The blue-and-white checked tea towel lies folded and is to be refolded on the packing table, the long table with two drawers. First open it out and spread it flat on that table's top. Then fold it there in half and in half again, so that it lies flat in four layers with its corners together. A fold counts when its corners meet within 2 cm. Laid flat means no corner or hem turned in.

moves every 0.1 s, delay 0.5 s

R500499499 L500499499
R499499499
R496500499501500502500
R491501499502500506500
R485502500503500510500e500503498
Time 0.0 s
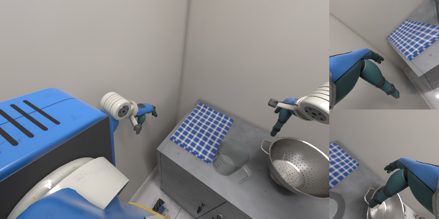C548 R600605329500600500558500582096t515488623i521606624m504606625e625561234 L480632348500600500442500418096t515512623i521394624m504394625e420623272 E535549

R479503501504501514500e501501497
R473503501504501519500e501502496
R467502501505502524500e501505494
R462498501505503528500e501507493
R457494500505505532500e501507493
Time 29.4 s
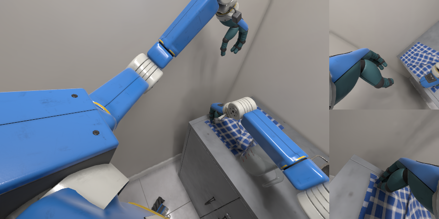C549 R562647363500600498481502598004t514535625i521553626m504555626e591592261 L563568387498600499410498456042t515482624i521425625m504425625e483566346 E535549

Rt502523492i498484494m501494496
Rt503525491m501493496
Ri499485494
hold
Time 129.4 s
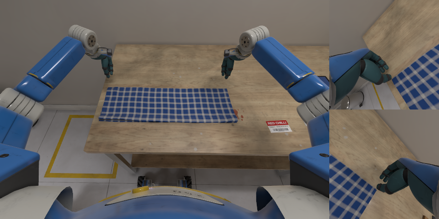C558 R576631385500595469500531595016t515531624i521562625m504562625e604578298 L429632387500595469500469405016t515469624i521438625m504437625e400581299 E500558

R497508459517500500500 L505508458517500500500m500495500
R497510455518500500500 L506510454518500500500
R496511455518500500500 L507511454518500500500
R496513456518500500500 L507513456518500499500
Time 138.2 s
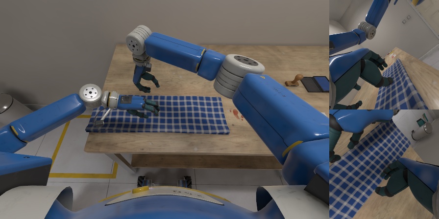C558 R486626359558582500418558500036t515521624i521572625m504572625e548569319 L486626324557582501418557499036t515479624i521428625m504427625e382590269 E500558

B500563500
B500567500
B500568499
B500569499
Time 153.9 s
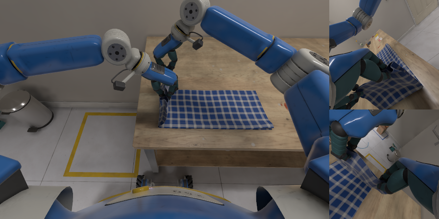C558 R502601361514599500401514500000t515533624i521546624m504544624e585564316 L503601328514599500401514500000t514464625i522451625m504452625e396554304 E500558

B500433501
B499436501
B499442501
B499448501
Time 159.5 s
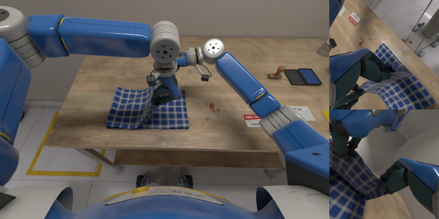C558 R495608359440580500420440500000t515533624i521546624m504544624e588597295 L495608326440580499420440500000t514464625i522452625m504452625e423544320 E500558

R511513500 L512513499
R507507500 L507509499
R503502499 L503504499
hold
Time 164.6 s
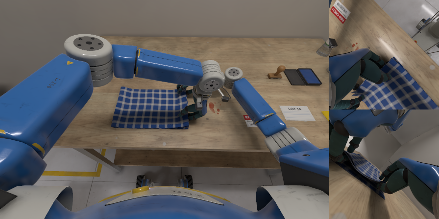C558 R520632358433574500426433500015t515532625i521562626m504561625e591605284 L520632326433574500426433500015t515468624i521437626m504438625e455558321 E500558

R503496499 L503497499
R507495499 L507495499
R510494499 L510494498
R513491499500500499500 L512492498500500499500
R514487499500499497500 L513488499500500497500
R513482499500500494500 L512482499500500494500
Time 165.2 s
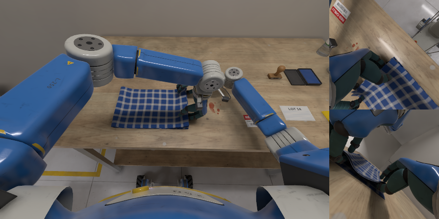C558 R520632358433574500426433500016t515531624i521562625m504563625e592605284 L520632326433574500426433500017t515469624i521437625m504437625e456558321 E500558

R510477499500500491500 L510477499500500491500
R508474498500500489500 L507475499500500489500e488488504
R505475498500500489500 L505476499500500489500e486489504
R503480499500500491500e512483506 L503480499500500491500e487495502
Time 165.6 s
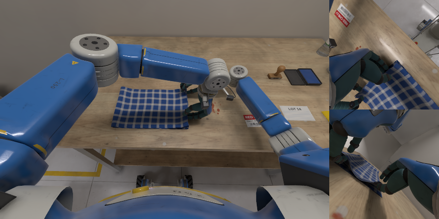C558 R525630358433575500425433500016t515531624i521562625m504563625e594604283 L525630326433575500425433500017t515469624i521437625m504437625e459558321 E500558

R502486500500500494500 L501486499500500494500
R501492499 L500493499500500497500
hold
hold
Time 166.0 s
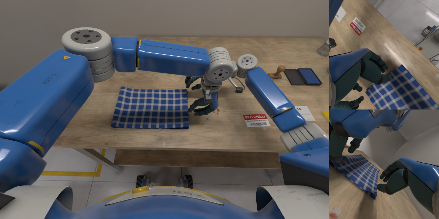C558 R529621358443582500418443500016t515531624i521562625m504563625e600599284 L529621326443582500418443500017t515469624i521437625m504437625e457554322 E500558

hold
R501495499500502498500t500488500i500513500m500513500 L496494499500498498500t500513500i500487501m500488501
R504490498499504496500t500476500i500524500m500524500 L492489500501495496500t500524500i500476501m500478501
R509482497499508492500t500466500i500534500m500531500 L485482500502492492500t500533500i500466500m500472501
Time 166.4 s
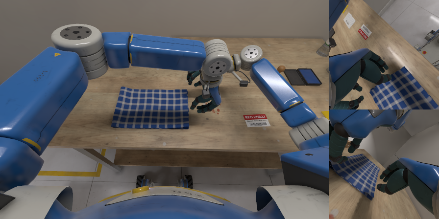C558 R531617358450586500414450500016t515531624i521562625m504563625e604594286 L531617326450586500414450500017t515469624i521437625m504437625e453553322 E500558

R512476496498512489500t500470500i500530500m500533500 L480476500502489489500t501530499i500471499m500469500
R516469496498515487500 L474470500502485487500m500476499
R518467495498517486500t500489498m500512499 L469468501503483486500t500512498i500492499
R519469495497518487500i500504499 L464470502503482486500i500496499
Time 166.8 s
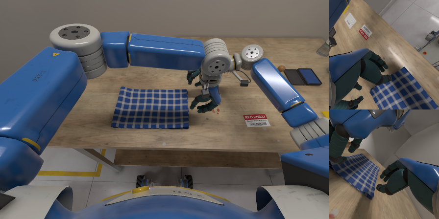C558 R531616358451587501413451501028t515526624i521569625m504569626e604594285 L530616326451587499413451498028t515475625i521431626m504431625e452553322 E500558

R518475494497518489500 L459475504504482487500
R517483493498517493500 L453483506504483490500e441493479
R517489492499517496500t500499500 L448489508505484492500e441495473
R516494491499517498500e516483480 L445493508505484494500e443496468
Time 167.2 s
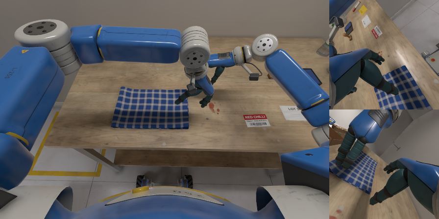C558 R538607357465594505408465518096t515492624i521603625m504605626e612586283 L522607326466594495408465481096t516508624i521398625m504396626e436550323 E500558

R516495491499517499500 L442495509505483495500
R515496491499516500500 L442496509505483495500
R516496491499516500500 L441496510505483495500
R515496491500516499500 L442496509505484495500
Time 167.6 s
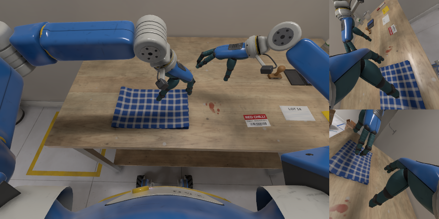C558 R547598356481598509412478542096t515488623i521606624m504606625e622574278 L506598329484598495411483457096t515512623i521395624m504394625e412548316 E500558

R516496491500517499500 L442497509506484495500
R516496491499517499500 L442497509506484495500
R516496491499517500500 L442496509505483495500
R515496491500517500500 L441496510505483495500
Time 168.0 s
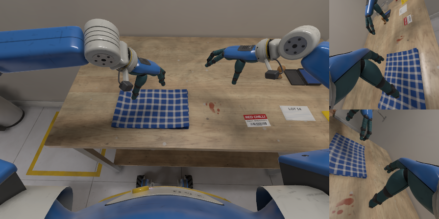C558 R553597353484598512424480562096t515488623i521606624m504606625e628568269 L483597333493600499423494436096t515512623i521395624m504394625e389546301 E500558

R515497491500516499500 L443496509505484495500
R515497492499515499500 L448497508505485496500
R513497493499513500500 L456497507504487496500
R509497495500509500500 L469498505503491497500
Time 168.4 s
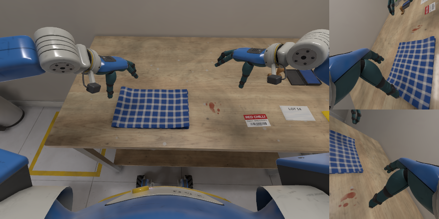C558 R560596350488598514440481578096t515488623i521606624m504606625e633561261 L460596337500600506439505421096t515512623i521395624m504394625e373541279 E500558

R506498497500506500500 L479498503502494498500
L490499501
hold
R501499499500500499500
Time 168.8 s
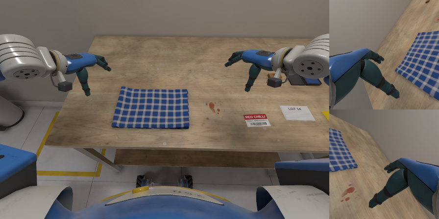C558 R567595347492598516459482589096t515488623i521606624m504606625e635556255 L439594342504599513459514410096t515512623i521395624m504394625e367532259 E500558

hold
hold
hold
hold
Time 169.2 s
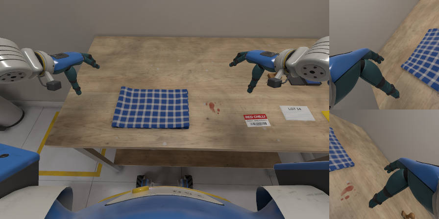C558 R569594346493598516466482592096t515488623i521606624m504606625e635554253 L431594343506599516466517408096t515512623i521395624m504394625e367527252 E500558

L501498499
hold
L501499499
hold
L500499499
hold
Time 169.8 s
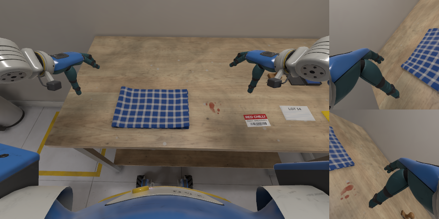C558 R569594346494598516466483592096t515488623i521606624m504606625e635554253 L431594343506599516466517407096t515512623i521395624m504394625e367527252 E500558

hold
hold
hold
hold
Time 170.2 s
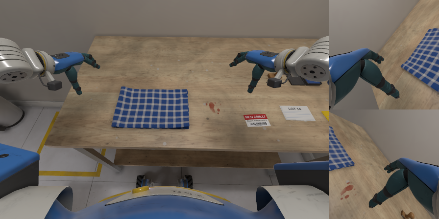C558 R569594346494598516466483592096t515488623i521606624m504606625e635554253 L431594343506599516466517407096t515512623i521395624m504394625e367528253 E500558

hold
hold
hold
hold
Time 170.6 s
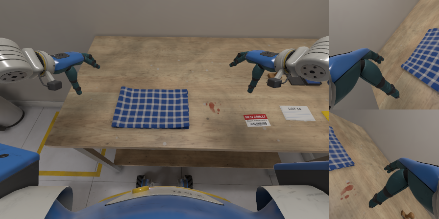C558 R569594346494598516466483592096t515488623i521606624m504606625e635554253 L431594343506599516466517407096t515512623i521395624m504394625e367528253 E500558

done
